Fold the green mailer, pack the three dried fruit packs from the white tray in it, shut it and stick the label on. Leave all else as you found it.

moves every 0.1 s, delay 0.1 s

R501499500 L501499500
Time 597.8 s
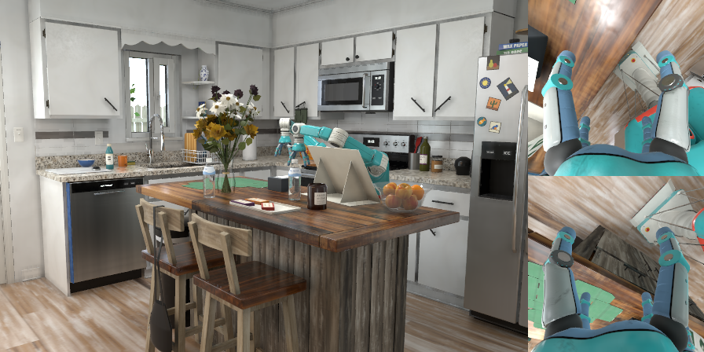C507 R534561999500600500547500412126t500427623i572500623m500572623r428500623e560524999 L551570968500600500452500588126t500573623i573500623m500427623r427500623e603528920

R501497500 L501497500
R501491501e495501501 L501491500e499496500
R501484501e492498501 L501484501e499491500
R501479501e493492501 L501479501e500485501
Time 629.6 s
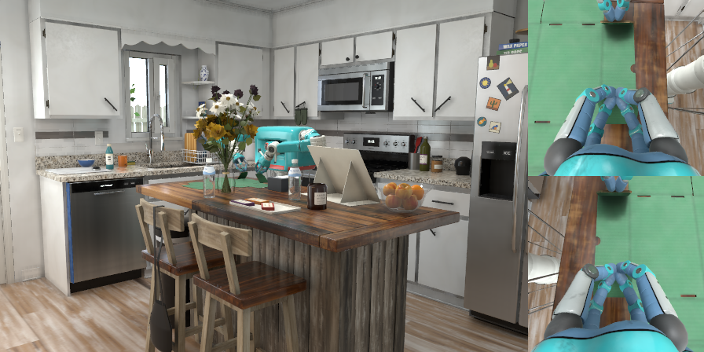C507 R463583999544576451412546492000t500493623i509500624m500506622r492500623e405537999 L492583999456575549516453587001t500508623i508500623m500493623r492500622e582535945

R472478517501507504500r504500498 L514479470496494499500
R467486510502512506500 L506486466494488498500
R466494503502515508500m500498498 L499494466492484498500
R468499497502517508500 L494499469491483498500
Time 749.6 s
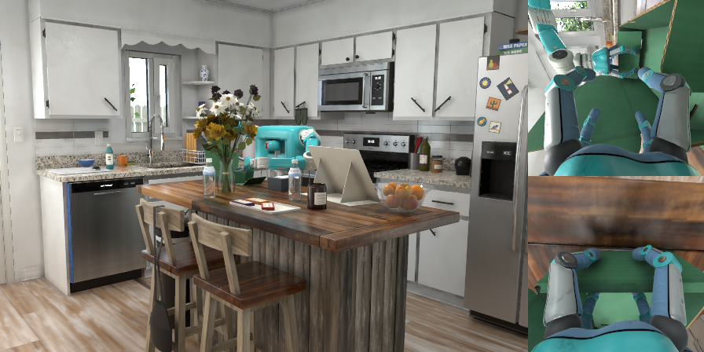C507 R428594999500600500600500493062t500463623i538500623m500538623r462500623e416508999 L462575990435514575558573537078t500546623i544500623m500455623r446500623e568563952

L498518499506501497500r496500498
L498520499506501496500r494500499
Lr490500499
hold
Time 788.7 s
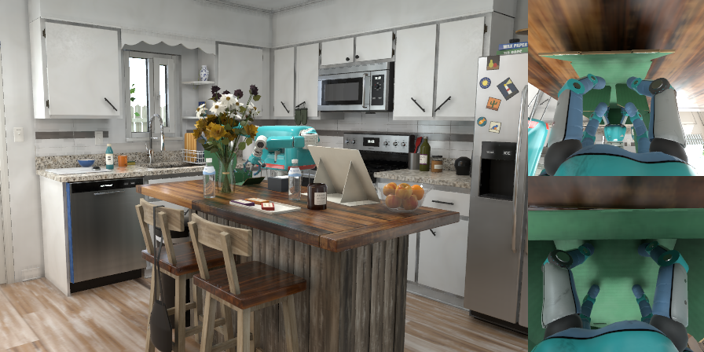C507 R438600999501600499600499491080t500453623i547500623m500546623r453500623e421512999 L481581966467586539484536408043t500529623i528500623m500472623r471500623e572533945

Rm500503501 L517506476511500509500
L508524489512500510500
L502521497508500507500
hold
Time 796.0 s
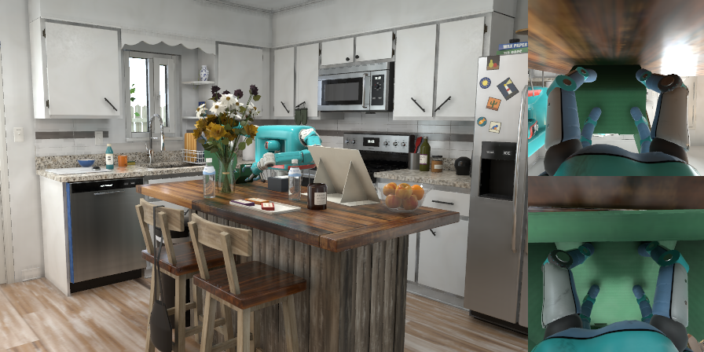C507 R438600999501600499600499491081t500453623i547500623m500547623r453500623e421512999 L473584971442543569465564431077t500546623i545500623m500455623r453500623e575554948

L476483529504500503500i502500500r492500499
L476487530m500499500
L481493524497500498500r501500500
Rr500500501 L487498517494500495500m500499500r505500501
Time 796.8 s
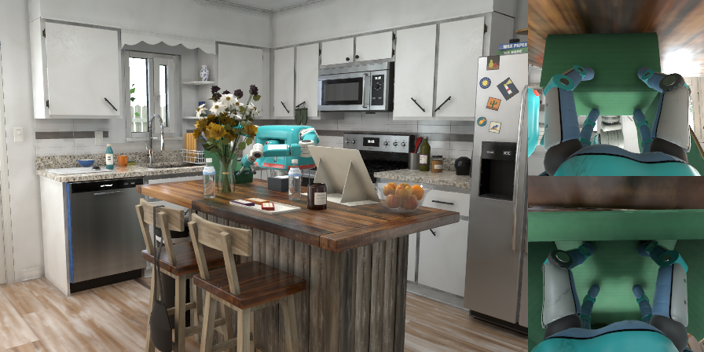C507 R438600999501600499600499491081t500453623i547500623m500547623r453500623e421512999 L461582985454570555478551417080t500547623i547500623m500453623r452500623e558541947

L495501507477500481500r503500500
Ri501500500m500502501 L495503508477500481500
L494504508476500480500
L495506507475500479500r502500500
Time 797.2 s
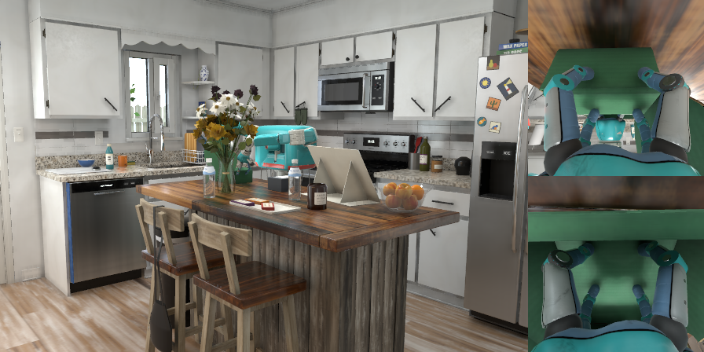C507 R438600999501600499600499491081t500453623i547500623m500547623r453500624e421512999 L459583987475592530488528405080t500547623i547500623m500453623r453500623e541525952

L496507506475500480500m500501500
L497508504477500482500
Rr499500500 L498512502486500489500
L500516501495500496500r499500500
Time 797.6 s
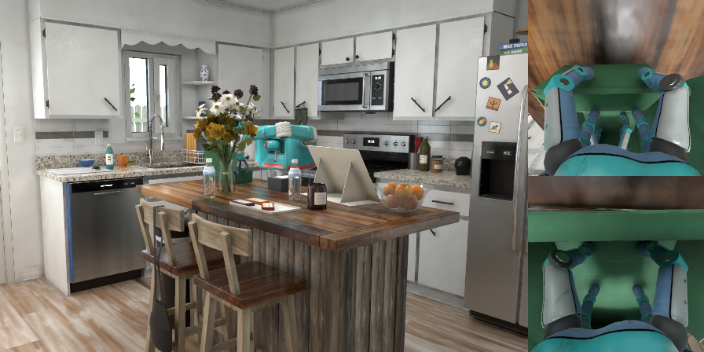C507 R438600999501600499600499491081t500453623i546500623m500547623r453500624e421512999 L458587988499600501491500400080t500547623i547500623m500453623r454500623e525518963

L502512499
hold
hold
Rr500500499 L500500499500501500500t500496500i496500500m500505500r504500500
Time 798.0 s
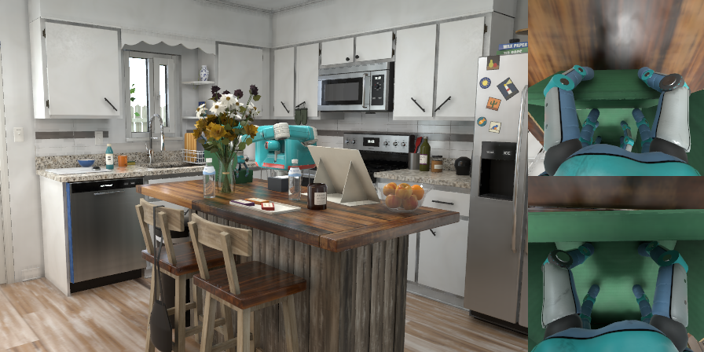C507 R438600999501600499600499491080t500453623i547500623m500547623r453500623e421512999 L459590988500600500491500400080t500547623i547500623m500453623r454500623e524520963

L500501499500502500500t500495500i495500500r505500500
L500502498
Rm500502500 L501502498t500500499i495500500r505500500
Ri502500500r500500501 L502503498t500501500i495500500m500505500r505500500
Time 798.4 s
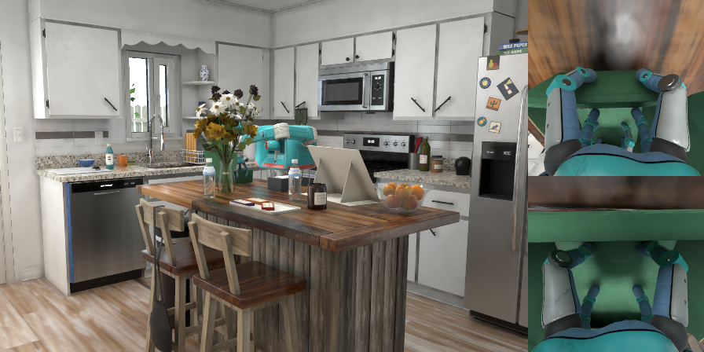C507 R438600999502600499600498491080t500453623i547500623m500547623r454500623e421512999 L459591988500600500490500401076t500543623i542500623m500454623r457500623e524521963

L502503498i495500500r501500500
L502503498t500501500i495500500m500500501r499500500
L502502498i495500500m500499500r499500500
L502502498i495500500
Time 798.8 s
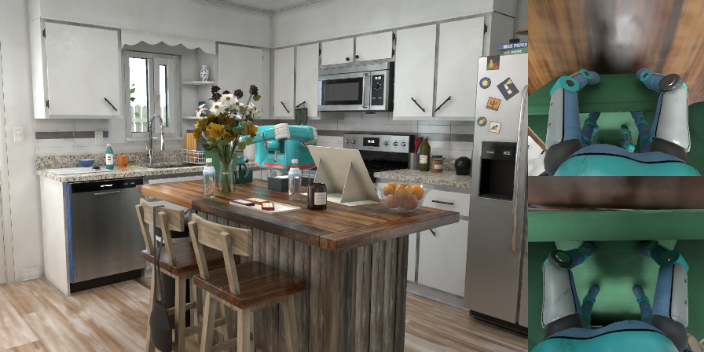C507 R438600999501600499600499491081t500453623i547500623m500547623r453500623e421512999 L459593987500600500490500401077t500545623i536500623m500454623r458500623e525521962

L502502498i495500500
L502502498i495500500
L502502498i495500500
Rm500501501 L502502498i495500500
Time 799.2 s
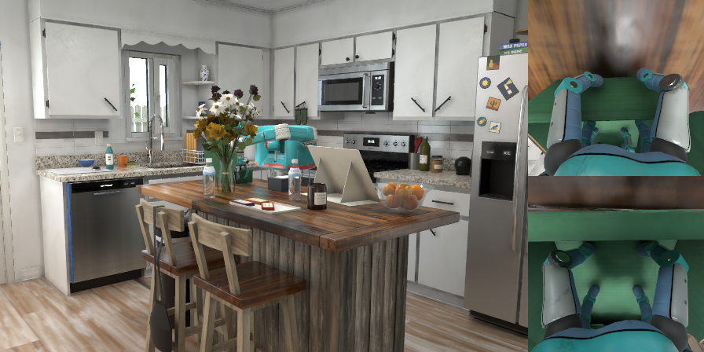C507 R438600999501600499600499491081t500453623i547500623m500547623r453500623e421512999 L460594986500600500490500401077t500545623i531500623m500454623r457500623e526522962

L502502498i495500500
L502502498i495500500
L502501498i495500500
Rr499500500 L502501498i495500500
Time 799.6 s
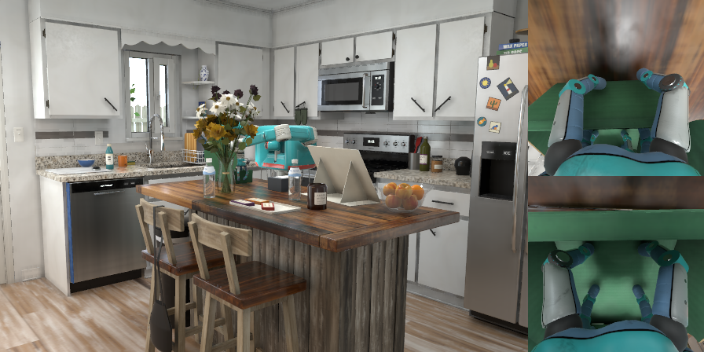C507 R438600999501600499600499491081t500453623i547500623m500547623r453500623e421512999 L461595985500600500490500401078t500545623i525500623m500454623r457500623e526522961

L502501498i494500500
L502501498i494500500
L502501498i494500500
Li494500500
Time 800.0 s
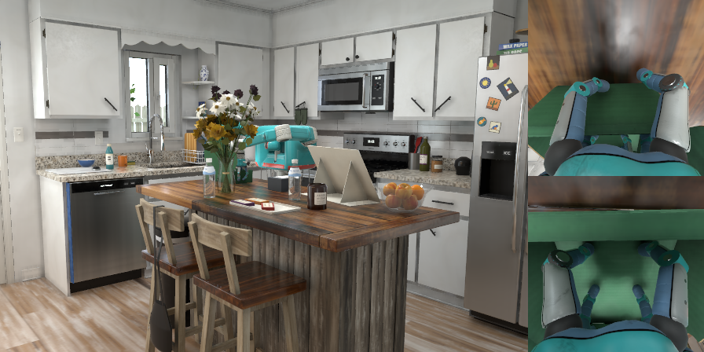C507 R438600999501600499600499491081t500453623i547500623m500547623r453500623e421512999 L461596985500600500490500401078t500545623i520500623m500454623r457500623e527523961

L501500499i494500500
Li494500500
Li494500499
Li494500499
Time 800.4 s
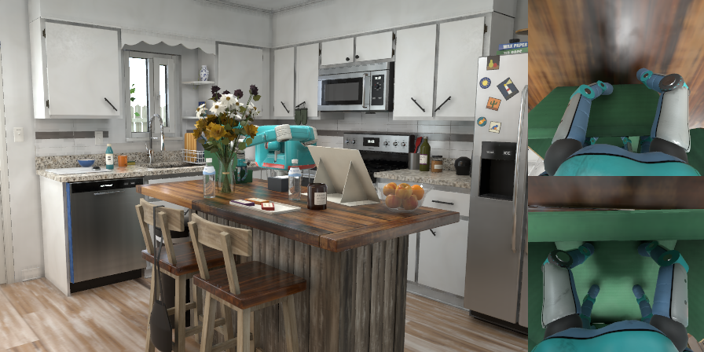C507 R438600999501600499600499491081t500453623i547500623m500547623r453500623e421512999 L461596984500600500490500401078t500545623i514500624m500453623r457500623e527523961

Li494500500
Lt500492499i490500494m500511499r511500498
Lt500477495i473500480m500533492r532500491
Lt500464487i462500461m500549479r548500477
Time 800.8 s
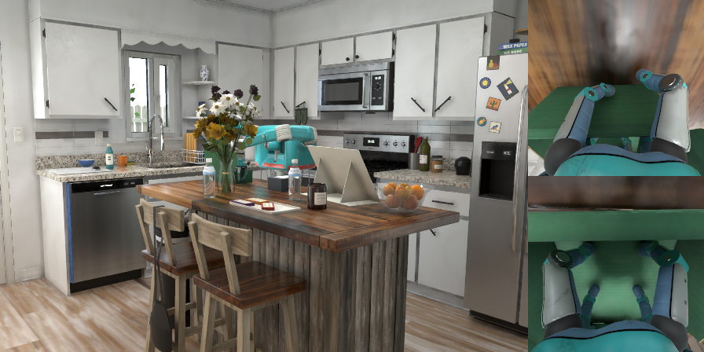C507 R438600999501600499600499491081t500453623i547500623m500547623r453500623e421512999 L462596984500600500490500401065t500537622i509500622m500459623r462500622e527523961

Lt500468486i462500458m500548475r547500473
Ri501500500m500501501 Lt500482491i465500461m500535480r535500478
Lt500498500i467500464m500525486r526500484
Lt500505505
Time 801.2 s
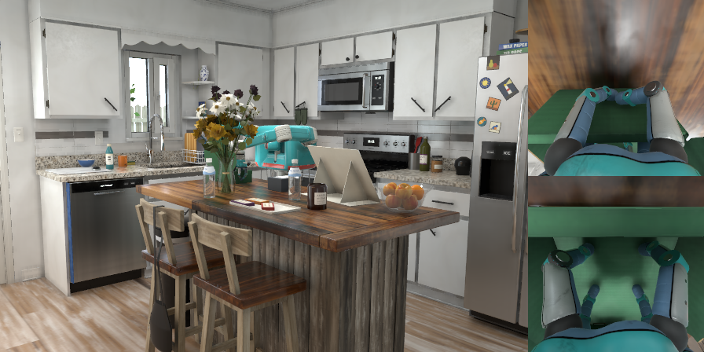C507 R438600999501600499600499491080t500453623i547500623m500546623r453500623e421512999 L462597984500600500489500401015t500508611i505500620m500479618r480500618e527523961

Li467500463
Rm500502501 Lt500502502m500525485r526500483
Lt500499499
Ri500500501 Lt500498498
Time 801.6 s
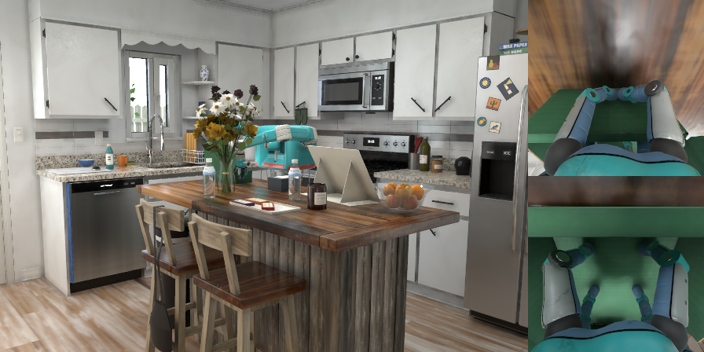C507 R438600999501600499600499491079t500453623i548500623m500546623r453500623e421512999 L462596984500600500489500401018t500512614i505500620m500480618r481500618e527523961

Rm500503501
Lt500499500
Ri499500500 Lt500500501
hold
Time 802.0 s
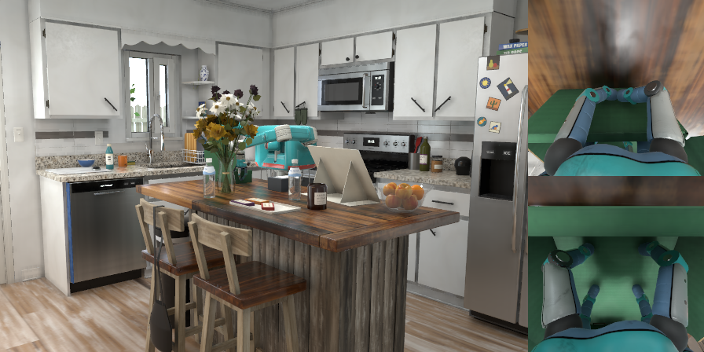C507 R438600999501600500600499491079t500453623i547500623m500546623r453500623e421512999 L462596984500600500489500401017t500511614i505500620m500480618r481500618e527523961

R501501503t500496500i504500500m500508501r495500500
R502489503m500509501r494500500
R503476503m500510501r495500500 Lt500500499
R504467503m500503500r499500500 Lm500525484
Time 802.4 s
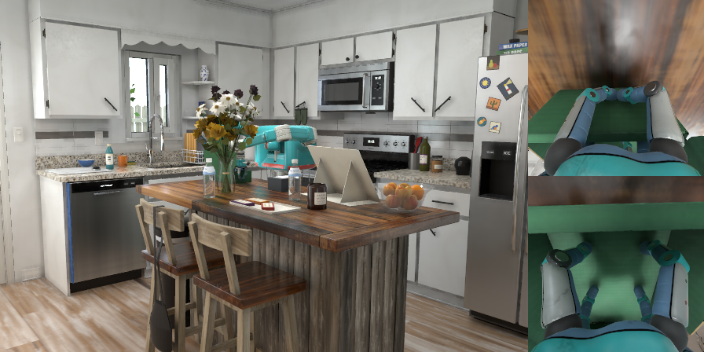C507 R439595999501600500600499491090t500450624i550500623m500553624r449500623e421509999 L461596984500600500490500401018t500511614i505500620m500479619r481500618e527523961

R504465503m500498499
R503466503m500496499
R504465504499500500500
R508462508495500500500
